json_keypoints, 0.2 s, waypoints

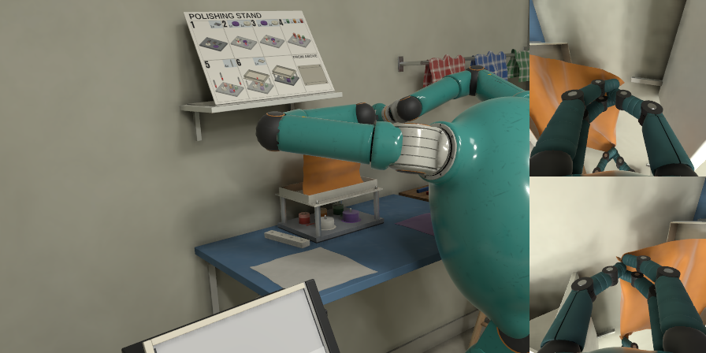R 586 -57 341, 97 1 -25, -25 0 -97, 0, tips 0 3 143, 12 15 146, -12 8 146. L 571 134 340, 97 0 -26, 26 -1 97, 0, tips 0 -7 141, 12 -6 144, -12 -2 143. Base. Camera -725 1092 558, 84 -50 -21, -52 -85 -7
{"right": {"points": [469.6, -58.4, 371.1, 588.2, -57.4, 350.4, 583.1, -57.4, 331.0], "thumb": [0.0, 3.4, 143.1], "index": [11.5, 14.6, 146.0], "middle": [-11.5, 8.0, 145.8]}, "left": {"points": [455.1, 134.2, 371.1, 573.6, 133.8, 349.8, 568.5, 134.1, 330.4], "thumb": [0.0, -6.6, 141.2], "index": [11.5, -5.7, 143.6], "middle": [-11.5, -2.4, 142.8]}, "base": [0.0, 0.0, 0.000]}

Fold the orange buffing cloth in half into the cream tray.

{"right": {"points": [478.1, -58.5, 366.7, 596.2, -57.4, 343.1, 590.6, -57.3, 323.8], "thumb": [0.0, 8.1, 140.8], "index": [11.5, 10.1, 144.5], "middle": [-11.5, 2.3, 143.5]}, "left": {"points": [465.9, 134.7, 367.7, 583.8, 134.4, 343.5, 578.2, 134.6, 324.3], "thumb": [0.0, -23.9, 128.6], "index": [11.5, 8.2, 137.1], "middle": [-11.5, 9.3, 136.5]}}
